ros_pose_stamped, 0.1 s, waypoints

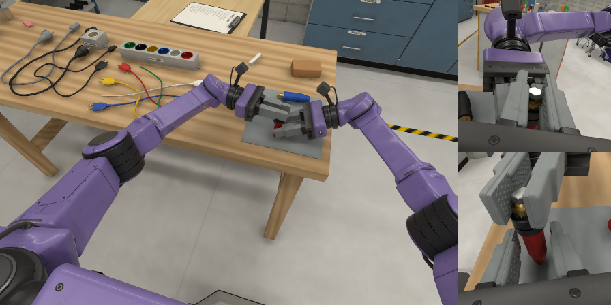R 613 19 41, -18 91 -37, 98 19 0, 36. L 613 12 100, -13 -99 0, -99 13 1, 18. Camera 117 20 576, 56 16 -81, 28 -96 0
right_pose: {position: {x: 0.6134, y: 0.0185, z: 0.0409}, orientation: {x: -0.527, y: -0.640, z: -0.354, w: 0.433}}
right_gripper: {position: 0.0357}
left_pose: {position: {x: 0.6132, y: 0.0121, z: 0.0996}, orientation: {x: 0.469, y: -0.528, z: 0.463, w: 0.536}}
left_gripper: {position: 0.0179}

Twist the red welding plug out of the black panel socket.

right_pose: {position: {x: 0.6160, y: 0.0186, z: 0.0371}, orientation: {x: -0.670, y: -0.491, z: -0.448, w: 0.330}}
left_pose: {position: {x: 0.6157, y: 0.0130, z: 0.0877}, orientation: {x: 0.482, y: -0.527, z: 0.461, w: 0.527}}
left_gripper: {position: 0.0003}
